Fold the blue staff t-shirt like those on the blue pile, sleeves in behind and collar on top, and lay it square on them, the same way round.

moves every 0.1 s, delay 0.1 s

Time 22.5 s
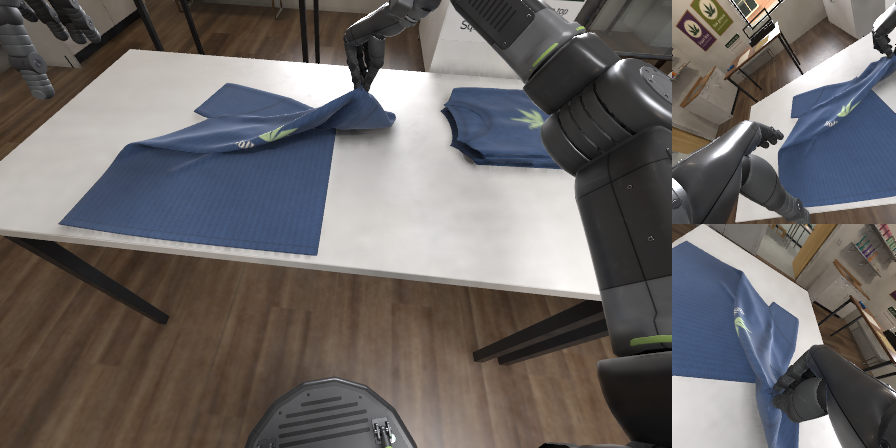C556 R516570390500600500413500550000t514534625i521550626m502549626r488547622l472549609e577540316 L432532328500600500516500401096t515512623i521394624m504394625r487393622l472396602e388537273 E491546

hold
hold
hold
hold
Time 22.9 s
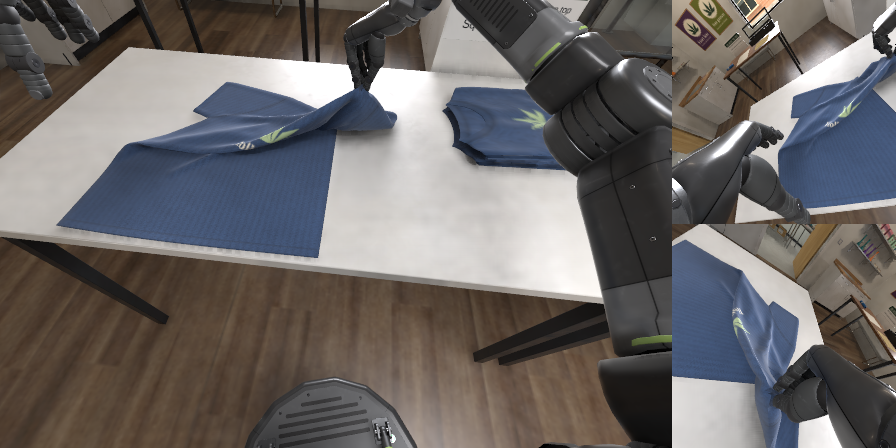C556 R516570389500600500413500550000t514534625i521550626m502549626r488547622l472549609e578539315 L433532327500600500516500401096t515512623i521394624m504394625r487393622l472396602e388537272 E491546

hold
hold
hold
hold
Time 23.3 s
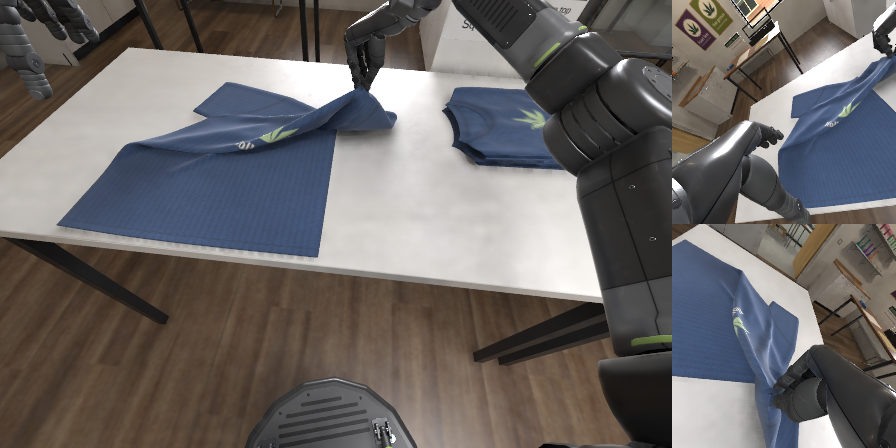C556 R516570389500600500413500550000t514534625i521550626m502549626r488547622l472549609e578539315 L433532327500600500516500401096t515512623i521394624m504394625r487393622l472396602e388537272 E491546

hold
R501493498e495502500 L501494498e501496499
R501485498501500500500e491500499 L501486497501500500500e502490498
R500478498e487493497 L501479497e504484497
R500474497e484487496 L500475497e506481498
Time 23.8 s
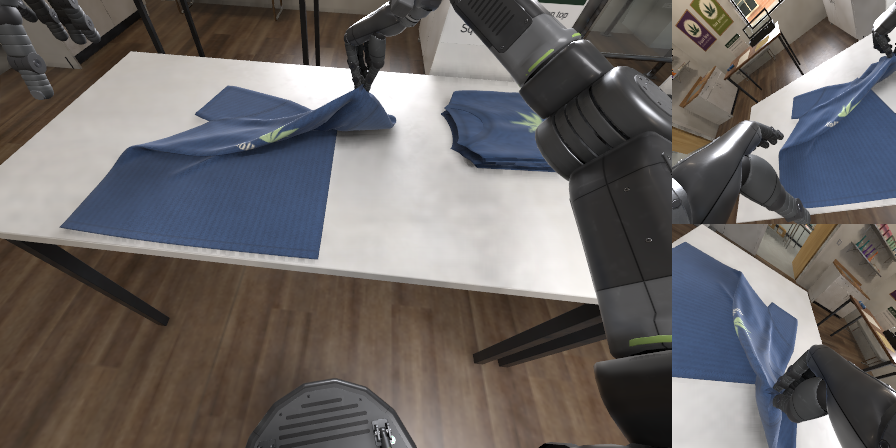C555 R516569390500600501413500550000t514534625i521550626m502549626r488547622l472549609e576542316 L433531328500600500516500401096t515512623i521394624m504394625r487393622l472396602e388537273 E491546

R501473498e483483496 L500474498e507480499
R501477499e484483496 L501477499e506482499
R500483499e486484496 L501482500e505485499
R500484499e488482495 L500484500e504486497
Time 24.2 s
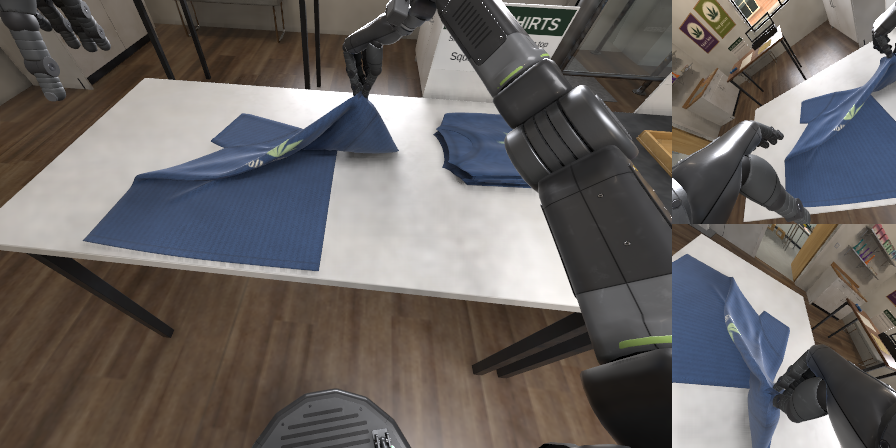C553 R515568395500600501413499550000t514534625i521550626m502549627r488547622l472549609e569545319 L432530333500600501516501401096t515512623i521394624m504394625r487393622l472396602e390538277 E491546

R501480500e487479495 L500481499e504484497
R501481499e487479496 L501481499e504484498
R501483498e488480495 L501482499e504485498
R500480499e486476495 L501480500e505483498
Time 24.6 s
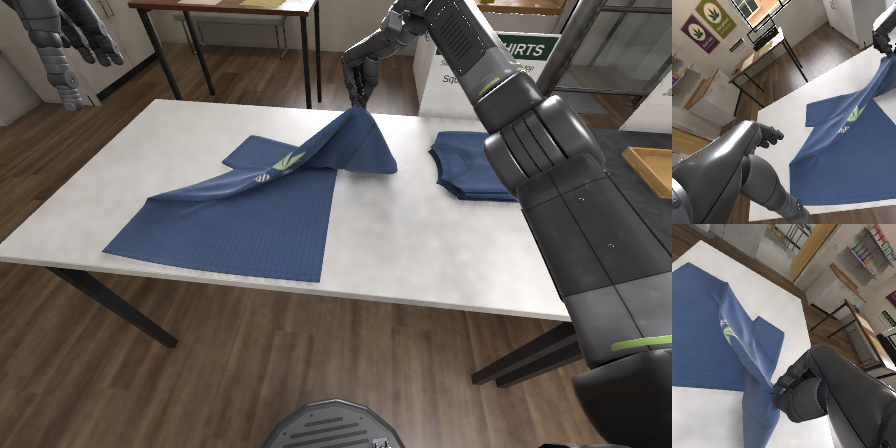C551 R514570399500600501413500550000t514534625i521550626m502549627r488547622l472549609e564546322 L431532337500600500516500401096t515512623i521394624m504394625r487393622l472396602e391540280 E491546

R500480499e485474495 L500480500e505482499
R500484499e485476495 L500483500e503484498
R500489499500500500500e487480496 L501488500e502487497
Re491491498 L501495500499500500500
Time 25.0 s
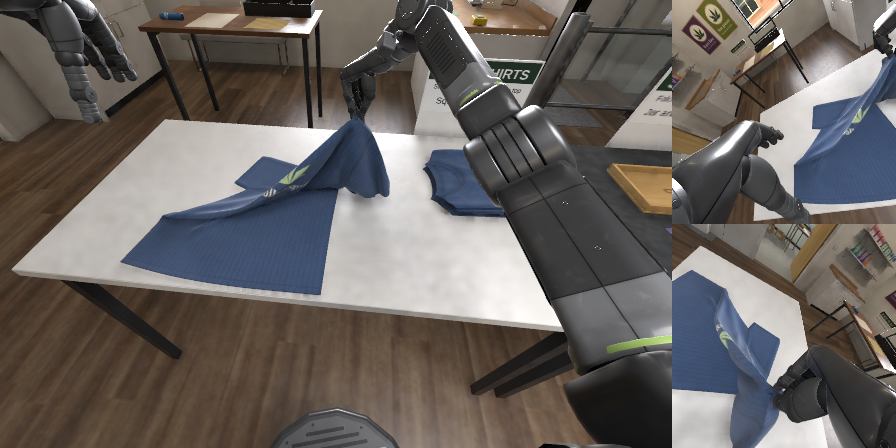C549 R513573404500600500413500550000t514534625i521550626m502549627r488547622l472549609e558546323 L430535342500600500516500401096t515512623i521394624m504394625r487393622l472396602e392544283 E491546

R501500499
hold
R501496499500500500500
hold
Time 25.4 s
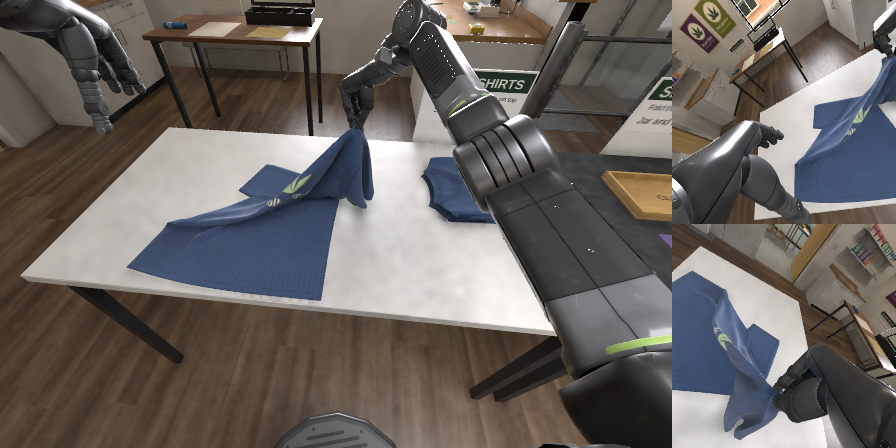C548 R513576405500600500413500550000t514534625i521550626m502549627r488547622l472549609e555548324 L430538343500600499516499401096t515512623i521394624m504394625r487393622l472396602e392545284 E491546

hold
hold
hold
hold
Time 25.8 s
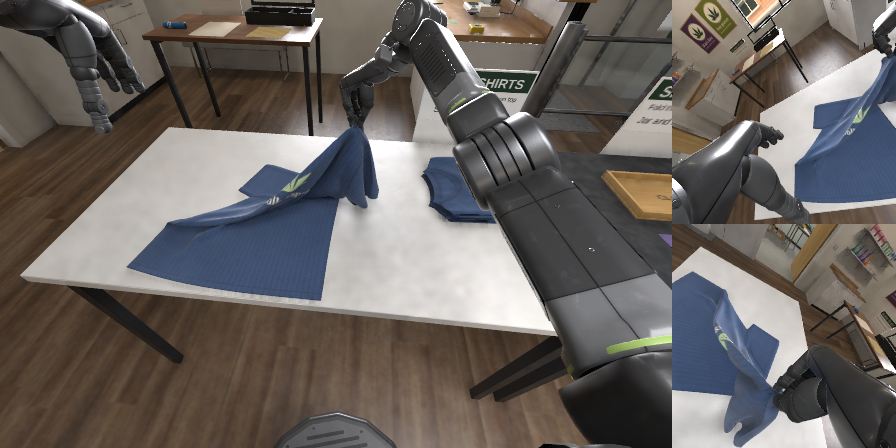C548 R513576405500600500413500550000t514534625i521550626m502549627r488547622l472549609e555547324 L430538343500600499516499401096t515512623i521394624m504394625r487393622l472396602e392545284 E491546

hold
hold
hold
hold
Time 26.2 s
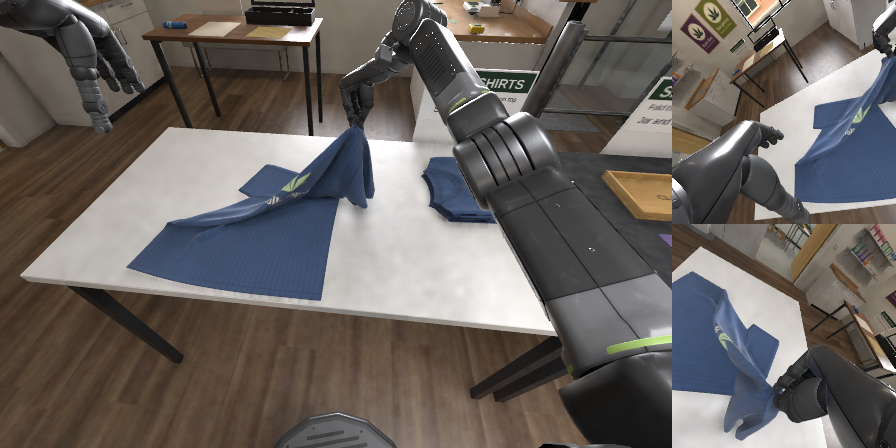C548 R513576405500600500413500550000t514534625i521550626m502549627r488547622l472549609e555547324 L430538343500600499516499401096t515512623i521394624m504394625r487393622l472396602e392545284 E491546

hold
hold
hold
hold
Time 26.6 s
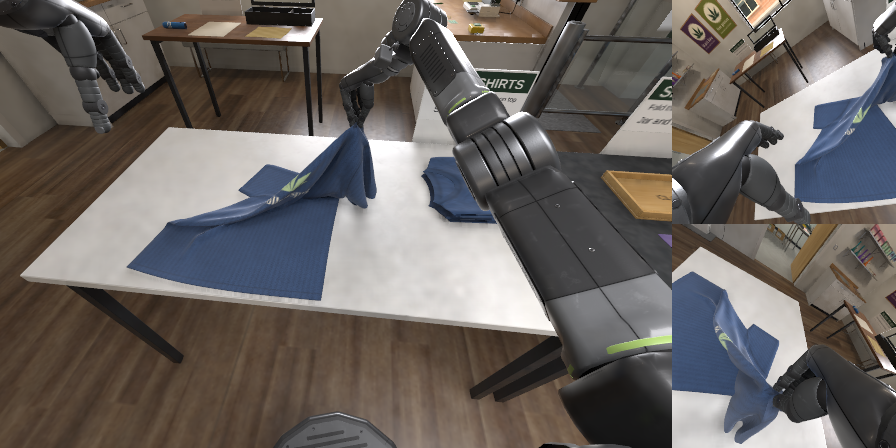C548 R513575405500600500413500550000t514534625i521550626m502549627r488547622l472549609e555547324 L430538343500600499516499401096t515512623i521394624m504394625r487393622l472396602e392545284 E491546

hold
hold
hold
hold
hold
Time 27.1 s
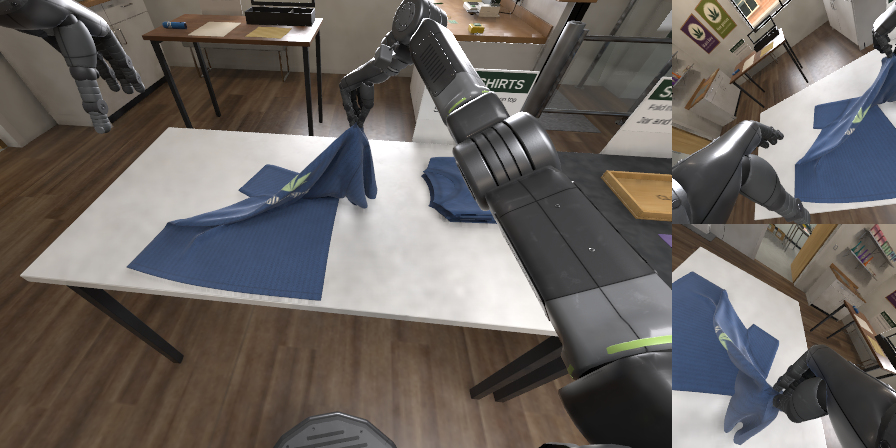C548 R513575405500600500413500550000t514534625i521550626m502549627r488547622l472549609e555547324 L430538343500600499516499401096t515512623i521394624m504394625r487393622l472396602e392545284 E491546

hold
hold
hold
hold
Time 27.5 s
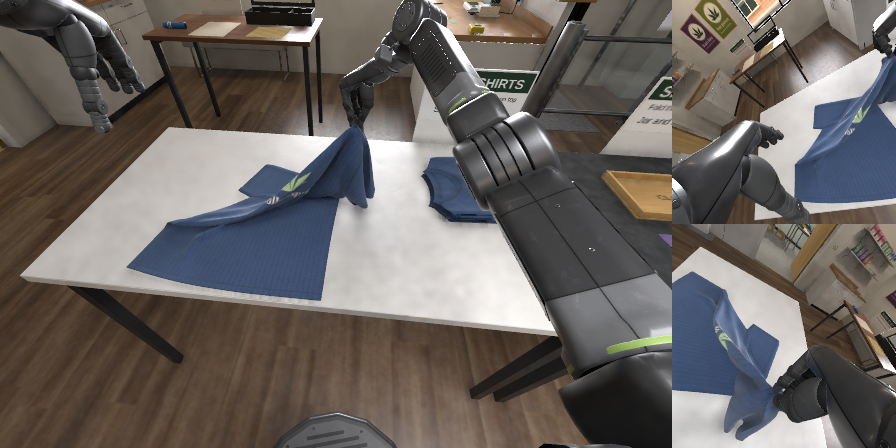C548 R513575405500600500413500550000t514534625i521550626m502549627r488547622l472549609e555547324 L430538343500600499516499401096t515512623i521394624m504394625r487393622l472396602e392545284 E491546

L507506498501498500500t500499500i500501500m500501500r500501500l500501500e497502498
L513515497501496500500t500494501i500506501m500507500r500507500l500505503e495501496
L520525496500494501500t500489501i500511501m500512500r500512500l500508504e493499494
L525530495501493501500t500485501i500514501m500512500r500512500e494495494
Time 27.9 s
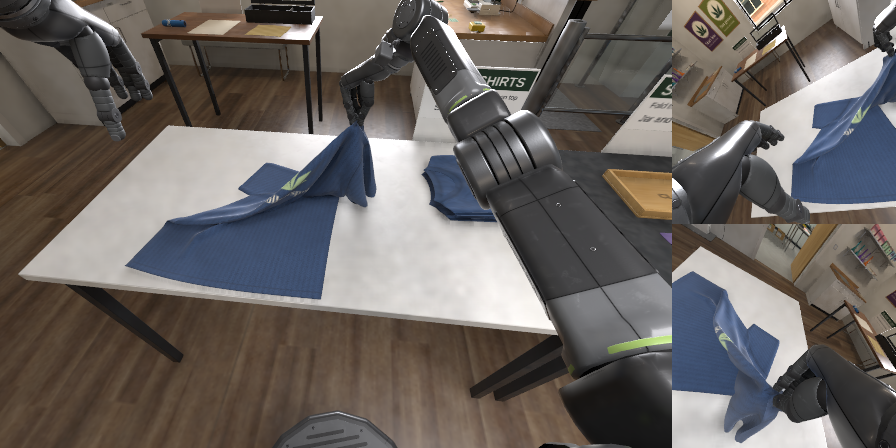C548 R513574405500600500413500550000t514534625i521550626m502549627r488547622l472549609e555547324 L433541342500600500520500402094t515508624i521399625m504398625r487398622l472399604e391545283 E491546

L527535494501492500500t500487500i500512500m500512500r500512500l501507503e497493496
L527535495501491500500t500488500i500511500m500512500r500512500l501507503e499490498
L526535495500492500500t500495500i500502500m500502500r500507500l500508503e503486501
L526535495500492500500t501481499i500509500m500505500r500505500l500508501e507487505
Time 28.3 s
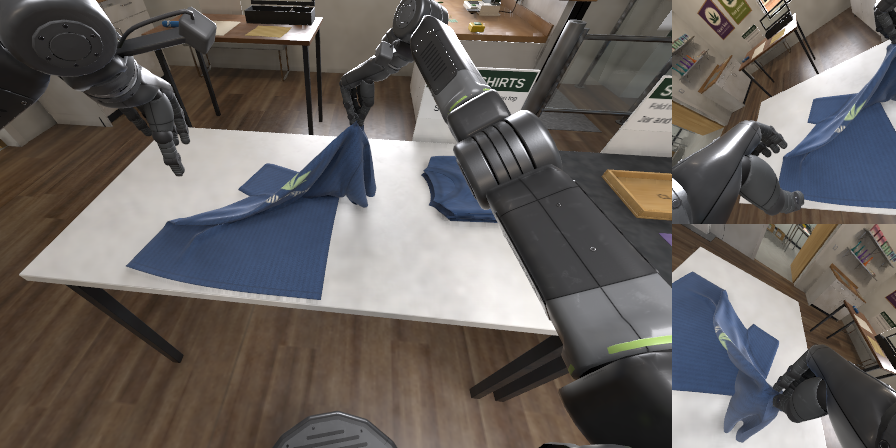C548 R513575405500600500413500550000t514534625i521550626m502549627r488547622l472549609e555547324 L445557341499600501532502405062t515491624i521415626m504414625r488414622l473408608e390542281 E491546

L525535494501492500500t500498500i500503500e512495510
L526536494501492500500t500488499i500507500m500506500e515498513
L525535494501492500500t499507500i500499500m500502500e518500515
L524535494501491500500i500498500e520500516
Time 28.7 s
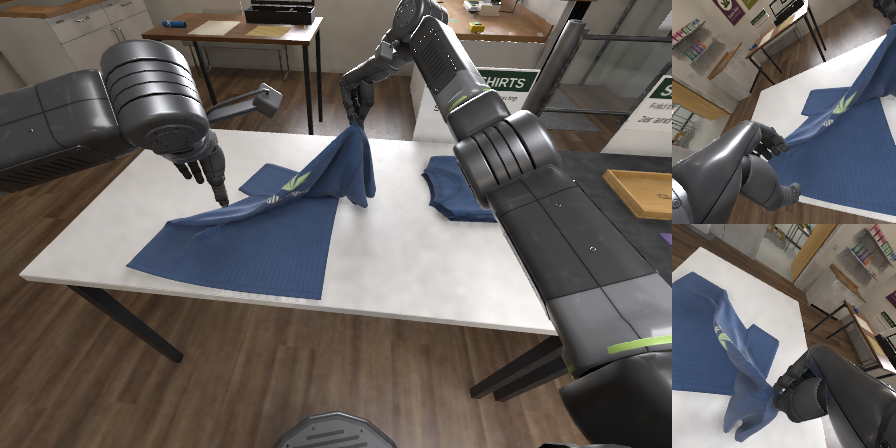C548 R513575405500600500413500550000t514534625i521550626m502549627r488547622l472549609e555547324 L456574339498600502543503410047t515481624i521420626m504418625r488417622l473415609e394538285 E491546

L524537494500491500500e522502517
L524535495500492500500e525500517
L524536494501492500500e526504517
L523536494501492500500e530504517
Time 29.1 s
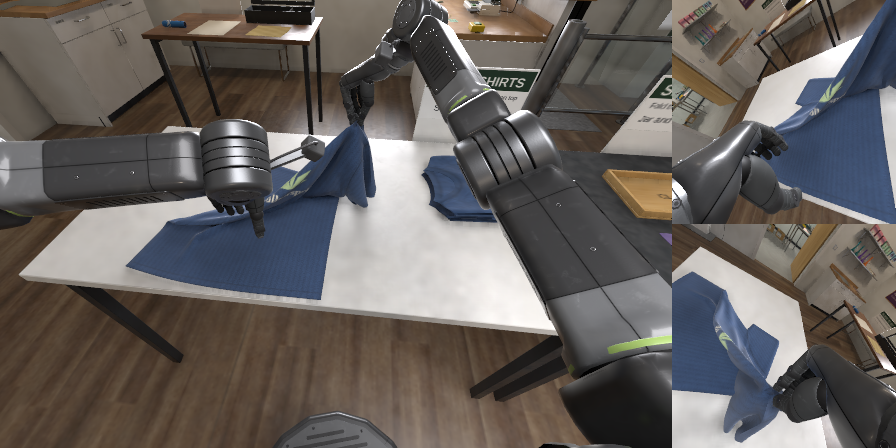C548 R513575405500600500413500550000t514534625i521550626m502549627r488547622l472549609e555547324 L466590337498600502555503416056t515488624i521418626m504418625r488417622l473415609e403538292 E491546

L523537494501492500500e529508516
L523537494501491500500e533510516
L522537493501491501500e533510514
L521537493500490501500e533517512
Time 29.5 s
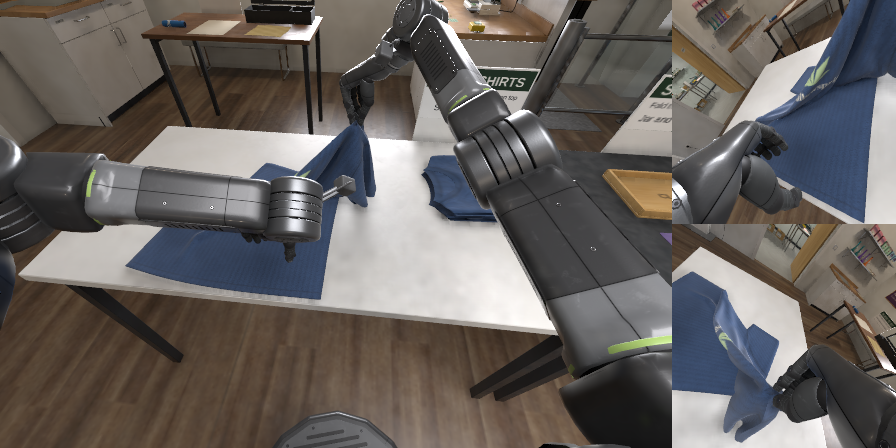C548 R513574405500600500413500550000t514534625i521550626m502549627r488547622l472549609e555547323 L476607335497600503565504424056t515489624i521418626m504418625r488417622l473415609e417541299 E491546

L521535494501490500500e533524510
L520538493501490500500e532529508
L518535494501491501500
L516529494501492501500
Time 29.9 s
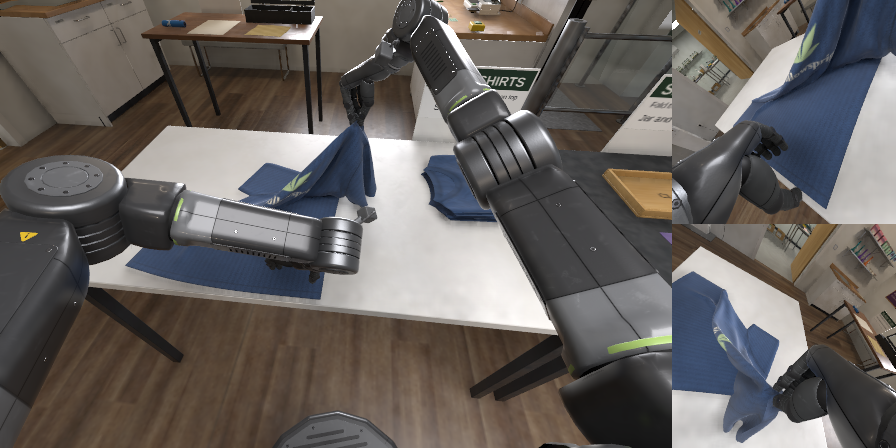C548 R513575405500600500413500550000t514534625i521550626m502549627r488547622l472549609e555547323 L485623332495600504576506435056t515489624i521418626m504418625r488417622l473415609e431551304 E491546

L512523494500494500500
L508516496500496500500
L504508498
hold
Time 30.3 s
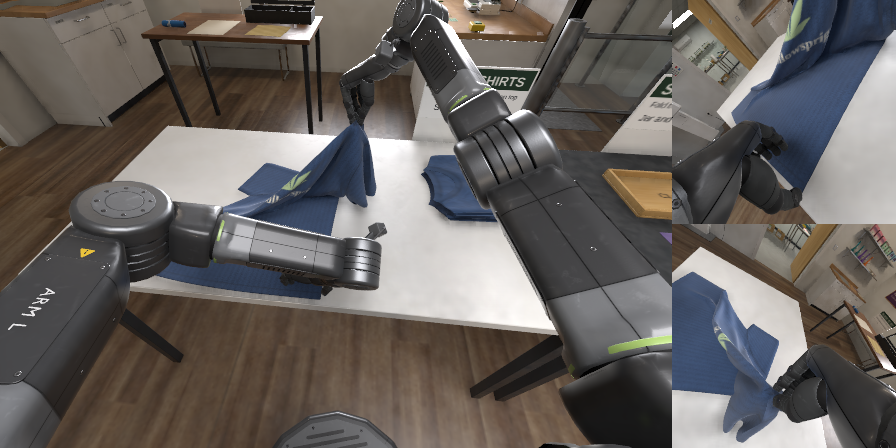C548 R513574405500600500413500550000t514534625i521550626m502549627r488547622l472549609e555547323 L490633331494600503581507442056t515489624i521418626m504418625r488417622l473415609e440560304 E491546

hold
L499499499
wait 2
L499498499500499499500
L498498498
L499499498500500500500
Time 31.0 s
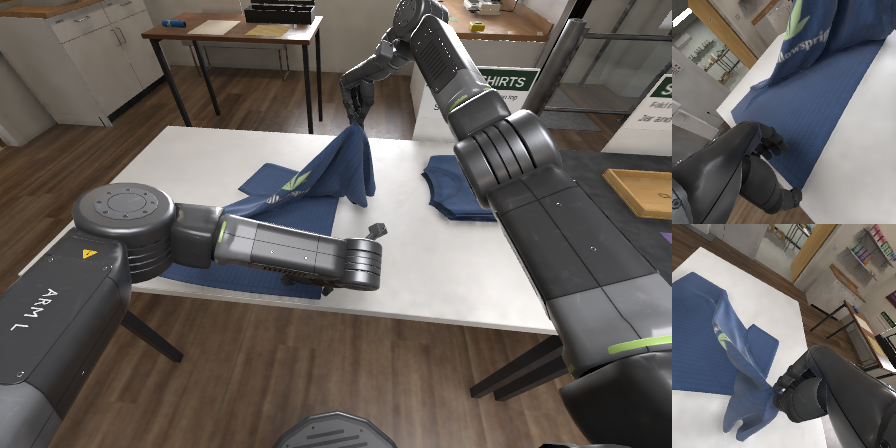C548 R513574405500600500413500550000t514534625i521550626m502549627r488547622l472549609e555547323 L490633331495600503581506442056t515489624i521418626m504418625r488417622l473415609e440560304 E491546

L499499499
hold
hold
L500501500
L500504500
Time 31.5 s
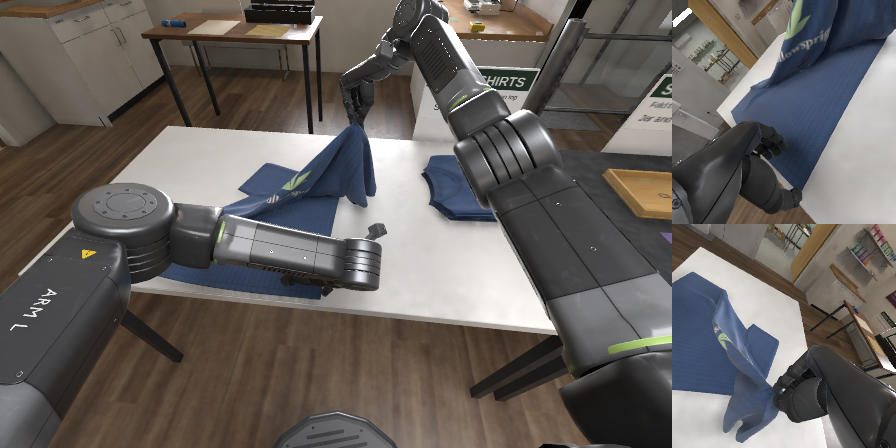C548 R513574405500600500413500550000t514534625i521550626m502549627r488547622l472549609e555547323 L490633331495600503581506442056t515489624i521418626m504418625r488417622l473415609e440561304 E491546

L499507501
L499508502
L499508502
L499508502
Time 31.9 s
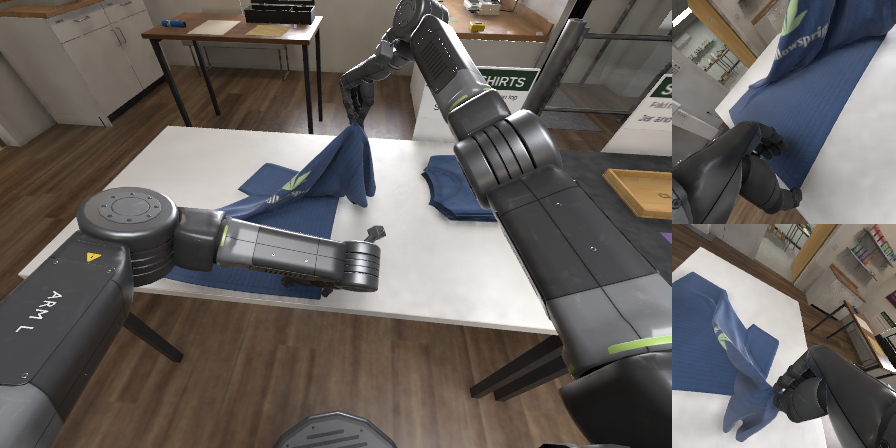C548 R513574405500600500413500550000t514534625i521550626m502549627r488547622l472549609e555547324 L490636332494600503581506442056t515489624i521418626m504418625r488417622l473415609e441562304 E491546

L500506501
L500504500
hold
L499501499t501500500
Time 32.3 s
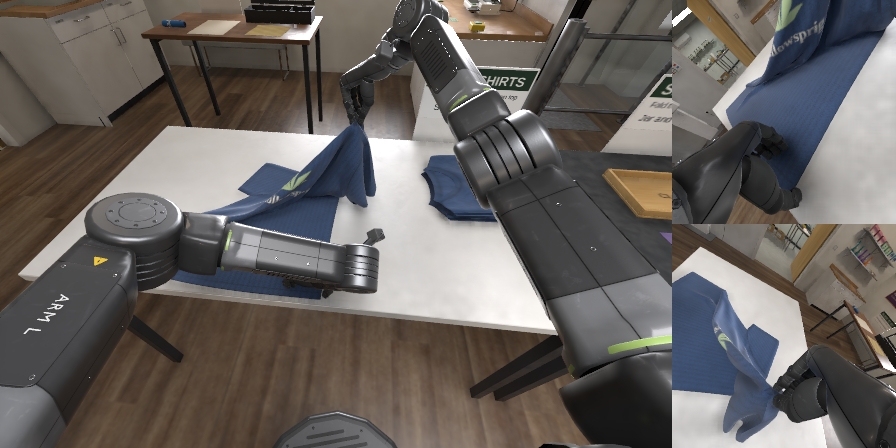C548 R513574405500600500413500550000t514534625i521550626m502549627r488547622l472549609e555547324 L490639333495600503581506442056t514489624i521418626m504418625r488417622l473415609e441564304 E491546

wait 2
Lt502500501
hold
L499501499500500499500
L499502499499500498500
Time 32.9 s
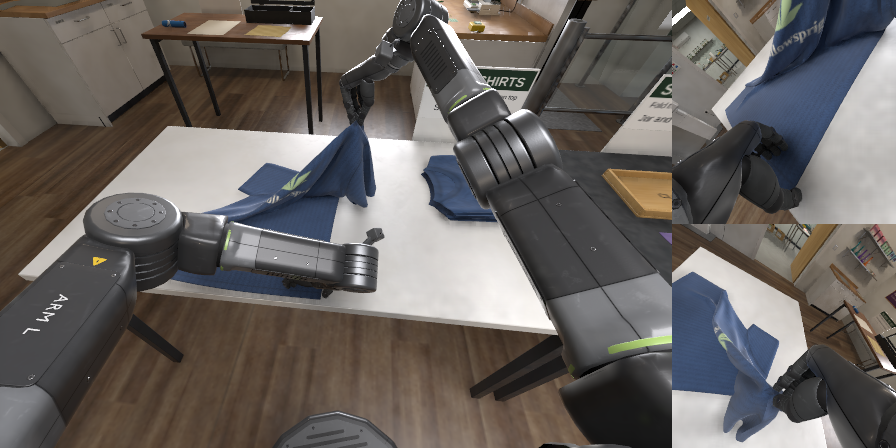C548 R513574405500600500413500550000t514534625i521550626m502549627r488547622l472549609e555547324 L490639333495600503581506442056t514488625i521418626m504418625r488417622l473415609e441564304 E491546

L499502499499500498500
Lt503501500
hold
L500501499
Lt502498500i500502500m500503500r500503500l500505500
Lt501496500i500505500m500505500r500505500l500507500
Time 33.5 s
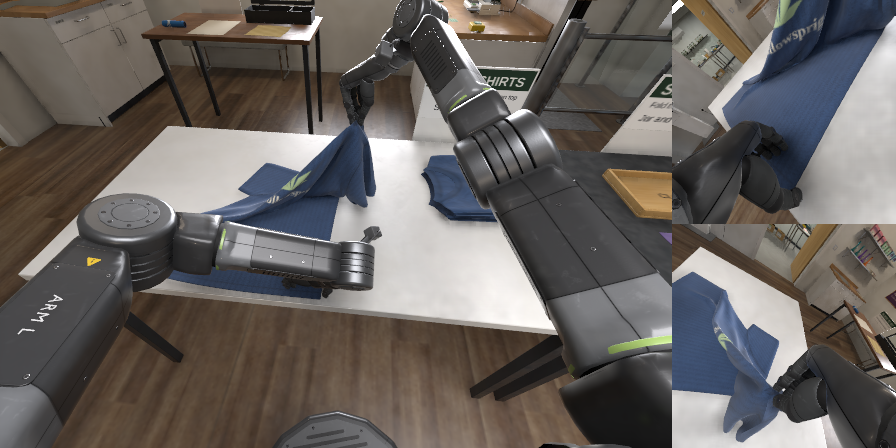C548 R513574405500600500413500550000t514534625i521550626m502549627r488547622l472549609e555547324 L490639333498600502581503442056t515489625i521418626m504418625r488417622l473415609e439564304 E491546

Lt500495500m500505500r500505500l500507500
Li500505500m500505500r500505500l500507500
Li500506500m500505500r500505500l500507500
Lt501495500i500506500m500505500r500505500l500506500
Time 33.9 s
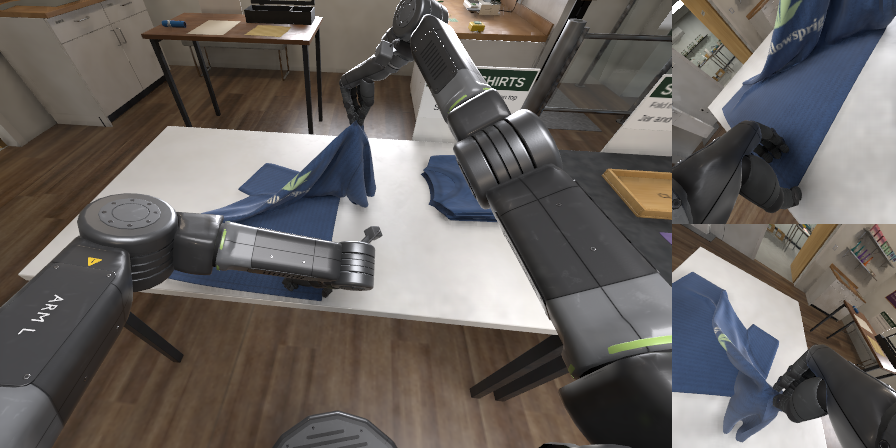C548 R513574405500600500413500550000t514534625i521550626m502549627r488547622l472549609e555547324 L490639333498600502581503442049t514487625i521423626m504424625r488423622l472425609e439564304 E491546

Li500506500m500505500r500505500l500506500
Lt501494500i500506500m500505500r500505500l500505500
Lt500494500i500506500m500505500r500505500l500505500
Lt500494500i500507500m500505500r500505500l500505500
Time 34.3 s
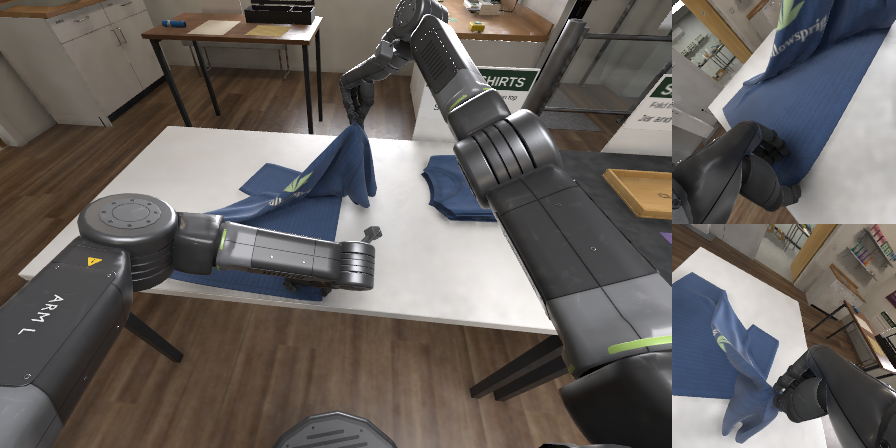C548 R513574405500600500413500550000t514534625i521550626m502549627r488547622l472549609e555547324 L490639333498600502581503442039t515484625i521430626m504430625r488430622l472432609e439564304 E491546

Lt500493500i500507500m500505500r500505500l500505500
Lt500493500i500507500m500505500r500505500l500504500
Lt500493499i500507499m500505500r500505500l500504500
Lt500493499i500508499m500505500r500505500l500504500
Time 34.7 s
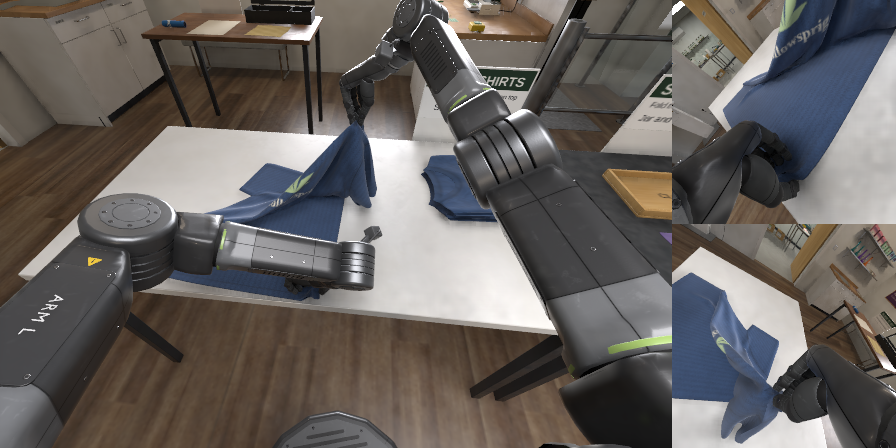C548 R513574405500600500413500550000t514534625i521550626m502549627r488547622l472549609e555547324 L490639333498600502581503442026t515477625i521437626m504436625r488436622l472438609e439564304 E491546

Lt500494500i500507500m500505500r500505500l500504500
L500501498499500500500t500495500i500506500m500505500r500505500l500504500
Lt500495500i500507499m500505500r500505500l500504500
Lt500495500i500508499m500505500r500505500l501504500
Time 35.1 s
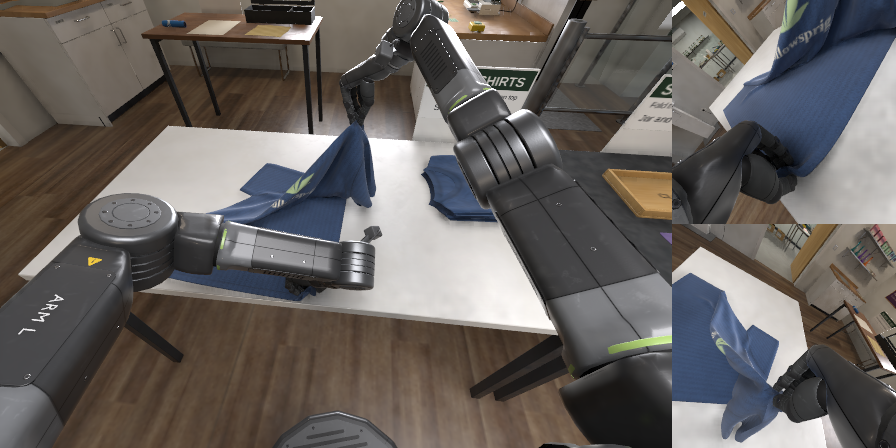C548 R513574405500600500413500550000t514534625i521550626m502549627r488547622l472549609e555547324 L490639333497600502581503442012t515470624i521445626m504442625r488443622l472443609e440564304 E491546

Lt500495500m500505500r500505500l501505500
Lt500495500i500506499m500505500r500506500l500505500
Lt500494500m500505500r500506500l500504500
Lt500493500m500505500l500503500
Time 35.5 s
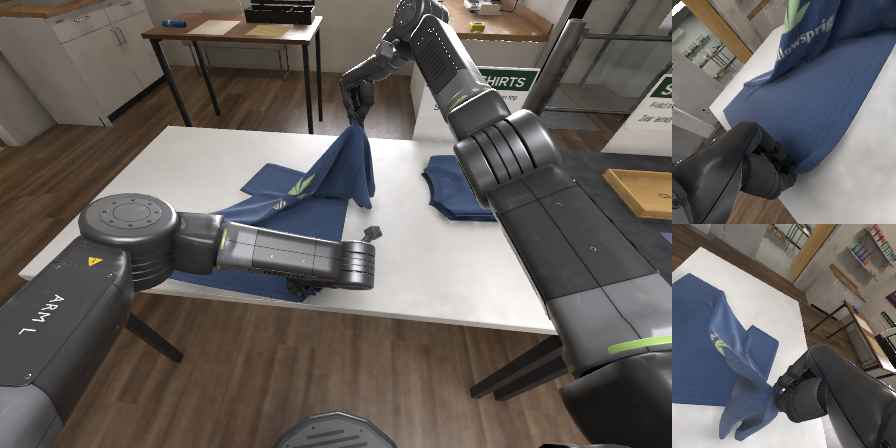C548 R513574405500600500413500550000t514534625i521550626m502549627r488547622l472549609e555547324 L490639333497600502581503442002t515466625i521450626m504448625r487449622l472449609e440564304 E491546

Lt500496499i499502500m500501500r500503499
Lt500490497i499506498m500503499
Lt501485496i499509497m500504498
Lt501484495
Li499508497
Lt501481494i498511496m501505498
Lt503469487i497517492m501509496
Lt506457476i496524487m501512493
Lt506456475i496525487m501513493
hold
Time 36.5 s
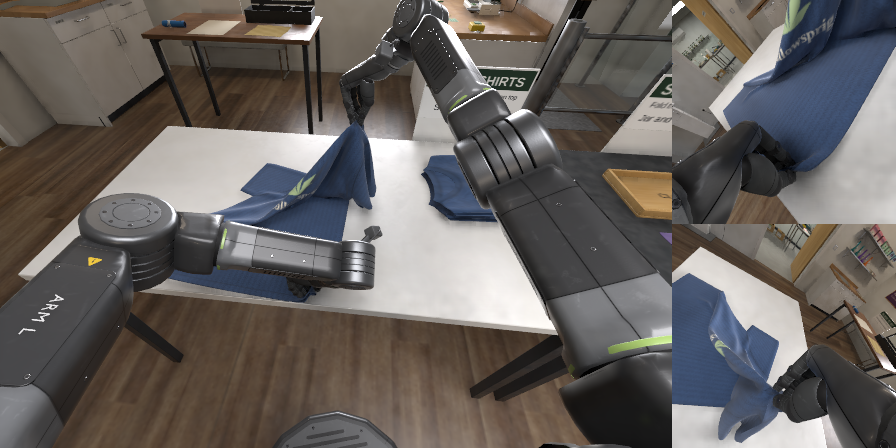C548 R513574405500600500413500550000t514534625i521550626m502549627r488547622l472549609e555547324 L490639333497600502581503442000t515465625i522450626m504450626r487452622l472451609e440564304 E491546

hold
R500496498500501501500 L498494498500501500500e499493501
R500493497501502501500 L497485496
R501489495501502501500 L495473496501502500500
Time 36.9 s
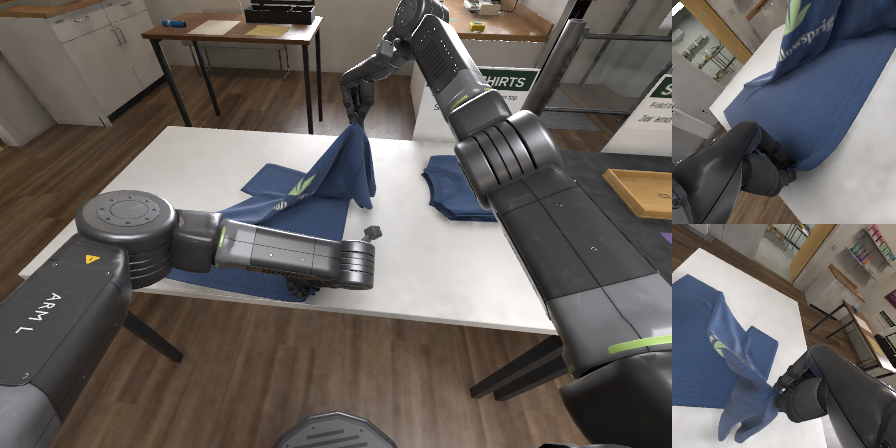C548 R513574404499600500414499551000t514534625i521550626m502549627r488547622l472549609e555547324 L489637333497600502581503441000t516464625i522450626m505450626r487452622l472451609e439563304 E491546

R502487494501503502500 L493467494501504501500
R502486493502504503500 L490464494501505501500
R503486493502505503500 L489464495502505502500e487475500
R505485493502505503500 L488466495503505503500e488474499
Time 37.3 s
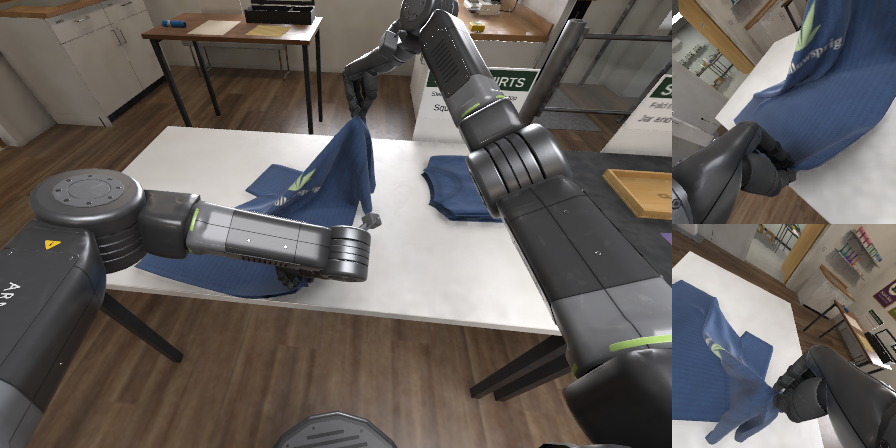C548 R514569403496600503416495555000t514535625i521550626m502549627r488547622l472549609e560551323 L486623331496600504577505437000t516464625i522450626m505450626r487452622l472451609e434555304 E491546

R508485492503506503500 L487466494503505503500e487476498
R511484491504506503500 L486467494503506503500e485473496
R513484491503506503500 L484468494504506503500e486463494
R515482491503506504500 L482467494504506503500e486463492
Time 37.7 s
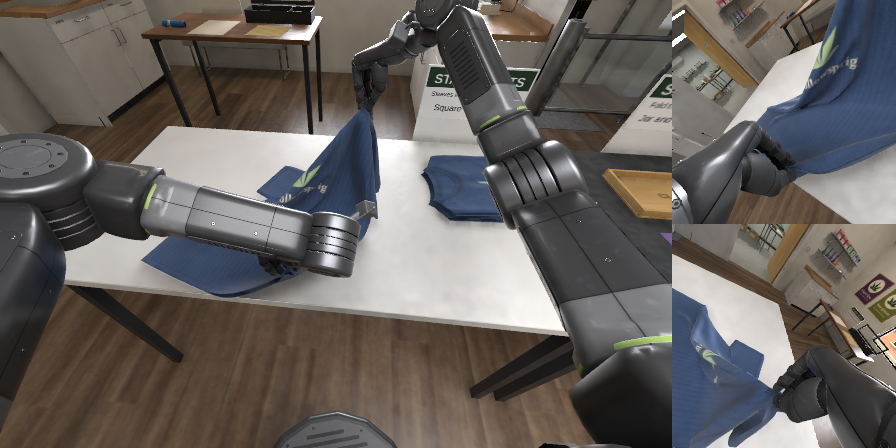C548 R518563400492599508422489562000t513535625i521550626m502549627r488547622l472549609e568557323 L480609329492599509571512431000t516464625i522450626m505450626r487452622l472451609e428544303 E491546

R516486490503506504500 L481469493503505504500
R517485490503506503500 L481469494503505504500e483472489
R517483489503506503500 L480468494504506503500e481470486
R518483488503506504500 L479469493504506503500e478474484
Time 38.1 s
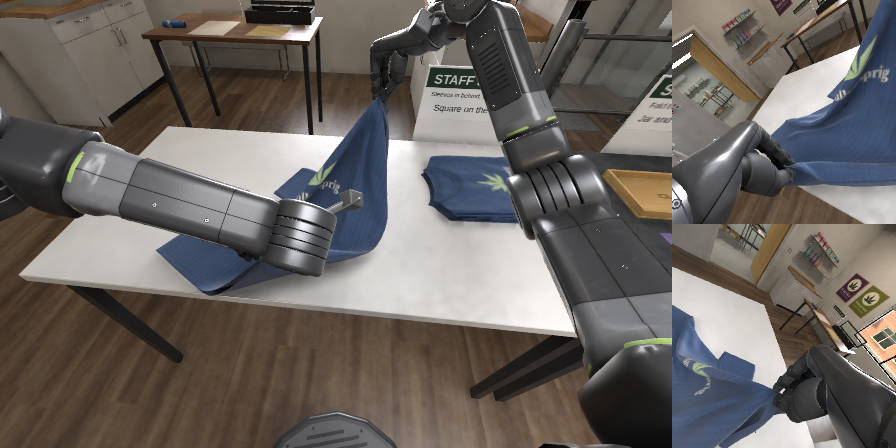C548 R525556397488598514429481568000t513535625i521550626m502550627r488547622l472549609e576560321 L472595327488598516564520426000t516464625i522450626m505450626r487452622l472451609e421530299 E491546

R518484488504506504500 L479469494504506503500
R518485487504506503500 L478469494503506503500
R517485487503506503500 L478469494503506503500
R516487487503506504500 L479469494504506504500
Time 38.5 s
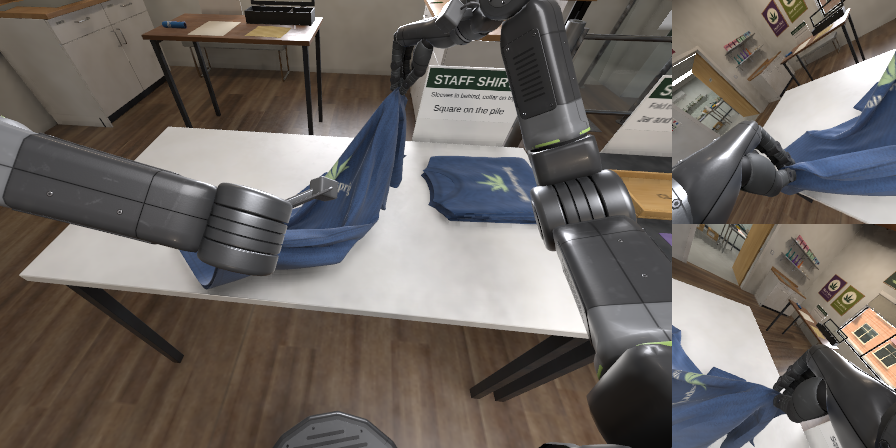C548 R533550392484596521437474573000t513535625i521550626m502550627r488547622l472549609e585563318 L463582325486597522556526421000t516464625i522450626m505450626r487452622l472451609e410520291 E491546

R515487486503506504500 L479469494504505504500e476483475
R514488485503506503500 L479469495504505503500e475485472
R512489484503506503500 L480469495504506503500e474488471
R510491483504507503500 L480469495505506503500e475491470
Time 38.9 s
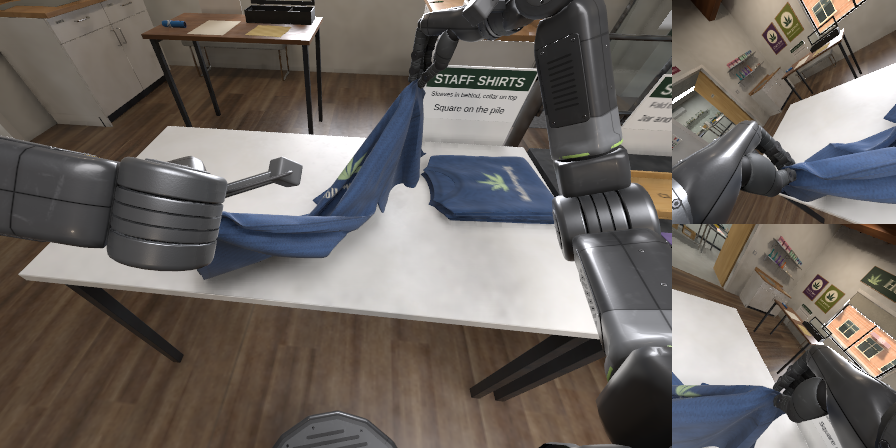C548 R540545387481594527445467577000t513535625i521550626m502550627r488547622l472549609e592565314 L454568323483594529548534419000t516464625i522450626m505450626r487452622l472451609e399512280 E491546

R510491482505507502500 L479470494506505503500
R510491480505507502500 L479469494507505502500
R509490478505507502500 L480468495507506502500
R509492477505506502500 L480469495507505503500
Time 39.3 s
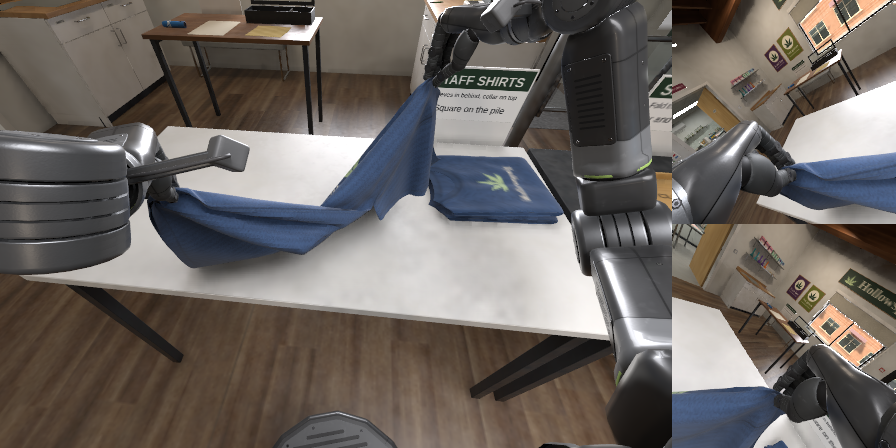C548 R545541379481591536455459579000t512535625i521550626m501550627r488547622l472549609e598568310 L445555322483590539539543419000t516464625i522450626m505449626r487452622l472451609e388510266 E491546

R510492477505506502500 L479470495507505503500
R510492476505507502500 L479470495507505502500e478509464
R510492474505507502500 L480470494506505502500e480510464
R510492473505507502500 L480469494507506502500e482515465
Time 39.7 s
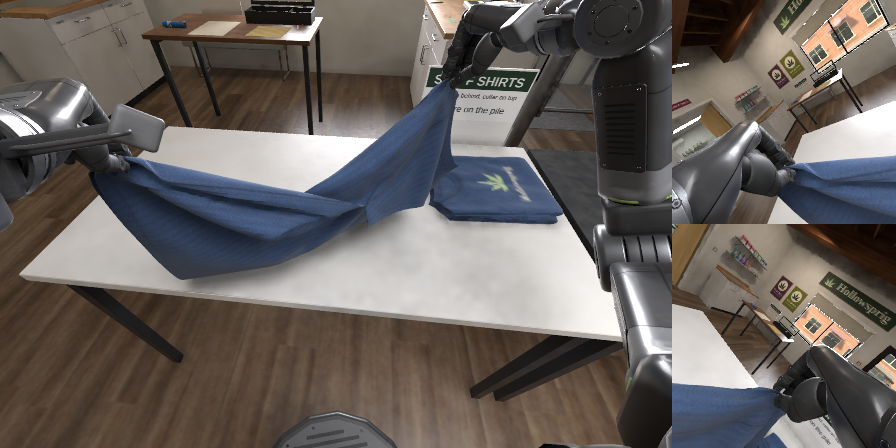C548 R549538370482587546465451580000t512535624i521550626m501550627r488547622l472549609e605571305 L436542320483585549531552421000t516464625i522450626m505449626r487452622l472451609e379513251 E491546

R509493472504507502500e516500487 L479469495507506502500
R508494471504506502500 L479470495507505502500t505457476
R509494471505506501500 L479471495507505502500
R509495471505507501500 L479471496507505502500
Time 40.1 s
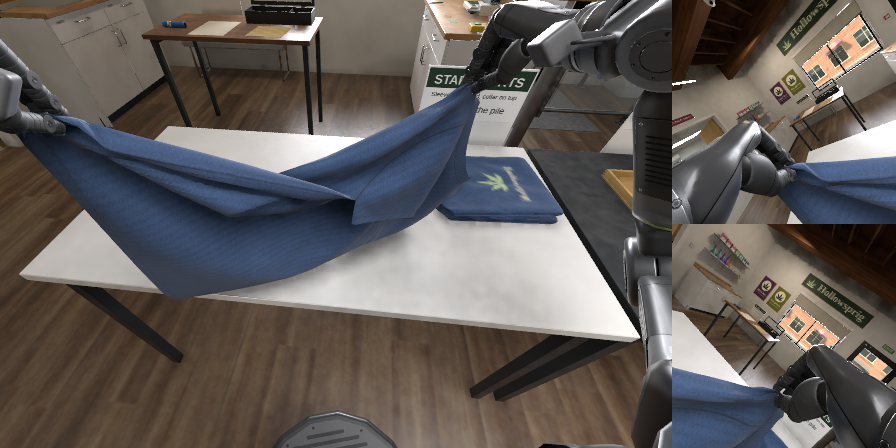C548 R554535358484583554475444579000t512535624i521550626m501550627r488547622l472549609e612571300 L427529319485579559522561424000t516464625i522450626m505449626r487452621l472451609e372520237 E491546

R508495470504507502500 L479471496506505502500
R507496471504506502500 L481472496506505502500
R506497475504505502500 L483476497506505502500
R505498481503504501500 L487482498505503502500
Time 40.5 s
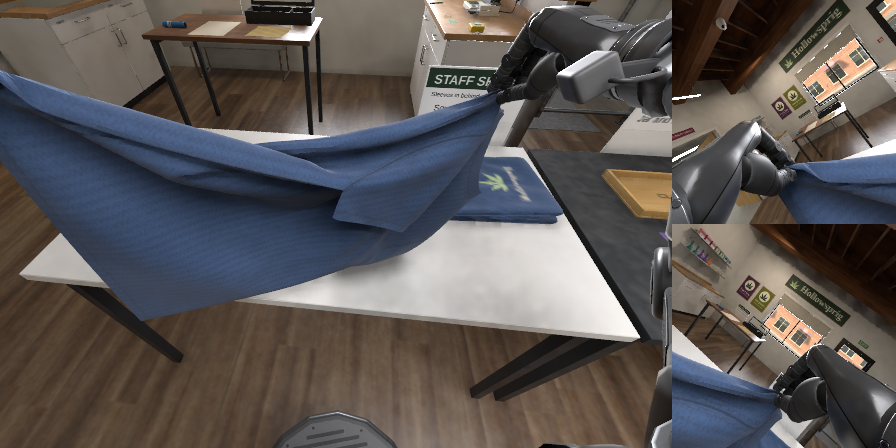C548 R557533346488578561484437576000t512535624i521550626m501551627r488547622l472549609e617571295 L419516317487573567515569429000t516464625i522450626m505449626r487453621l472451609e368529228 E491546

R504499486501503500500 L490486499503502501500
R502500493500502500500 L495492500
hold
hold
